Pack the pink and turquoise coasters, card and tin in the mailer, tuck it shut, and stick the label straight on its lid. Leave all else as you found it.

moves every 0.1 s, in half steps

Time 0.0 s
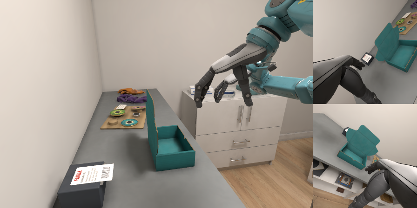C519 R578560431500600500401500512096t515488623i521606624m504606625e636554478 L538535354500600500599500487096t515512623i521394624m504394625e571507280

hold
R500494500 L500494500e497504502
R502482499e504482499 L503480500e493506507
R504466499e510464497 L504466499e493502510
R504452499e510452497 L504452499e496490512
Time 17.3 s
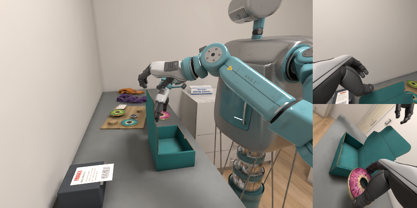C519 R503585453488599502458497409096t515488623i521600624m504600625e538554544 L495533396464567565593534516031t515476624i521430625m504430625e576545319

R518502394499500491500
R518504394497500492500
R516504395497500492500
R515502396499500491500
R515502396499500491500
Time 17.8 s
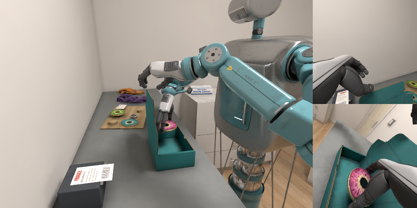C519 R507586425496600501458499409096t515488623i521600624m504600625e526564516 L495533396464567565593534516031t515476624i521430625m504430625e576545319

R516504398498500494500t501523504i498484502
R515516414497500495500
R510526434497500495500
R504522465
R502508489500500500500
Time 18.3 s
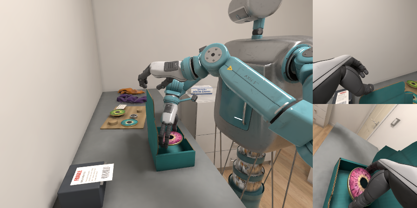C519 R510590407500600500458500409096t516489623i521600624m504600625e525567498 L495533396464567565593534516031t515476624i521430625m504430625e576545319

hold
hold
R498526501
R498552501
R498562501
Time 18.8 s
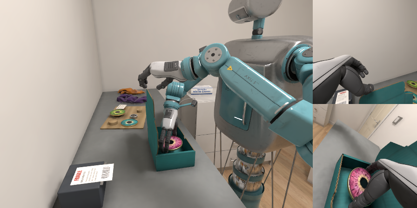C519 R510598408500600500458500409096t516489623i521600624m504600625e527569499 L495533396464567565593534516031t515476624i521430625m504430625e576545319

R499560498
R499552498
R500540500
R500522500
hold
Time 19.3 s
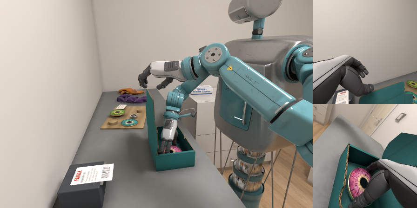C519 R509607407499600500458499409096t516489623i520600624m504599625e531573500 L495533396464567565593535516031t515476624i521430625m504430625e576545319

R501504502t499522504i500484502
hold
Rt499516504i500488502m500493501
R502502503t500506502i499496501m500498501
R503498505t501500500i499501500m500501500
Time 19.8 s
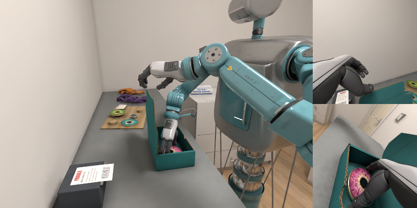C519 R510607408499600499458499409096t515487623i521601624m504601625e531573500 L495533396464567565593535516031t515476624i521430625m504430625e576545319

R503496505t501500500i499501500m500501500
R500488503t501500500i500501500m500501500
R498460501t500499500i500502500m500502500
R499434498t500496498i500506499m500506500
R499422498t499494497i500508497m500509498
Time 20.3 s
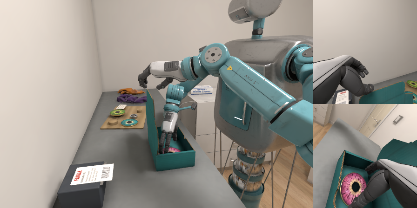C519 R510598408500600500458500409096t516484621i521608623m504606625e529571500 L495533396464567565593535516031t515476624i521430625m504430625e576545319

R501422504t499497499i500505498e471466491
R500436534500504500500
R500454569500508500500i501502499m500501500
R500476596500510500500t500501500
R501492608500510500500
